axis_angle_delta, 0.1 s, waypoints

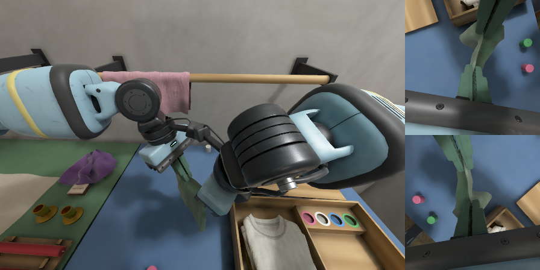R 382 -15 189, 28 26 -92, 81 -57 8, 2. L 426 44 187, -12 -33 -94, -82 56 -9, 3. Base. Head 0 38. Camera 215 0 482, 79 0 -61, 0 -100 0

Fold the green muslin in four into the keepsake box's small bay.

right position: 2.7 -5.4 1.5; rotation: -0.06 -0.10 0.99 24.9; gripper: 0.0
left position: -0.3 -4.1 1.5; rotation: -0.04 -0.10 0.99 24.5; gripper: 0.5
base: 0.0 0.0 0.0
head: 0.1 1.0
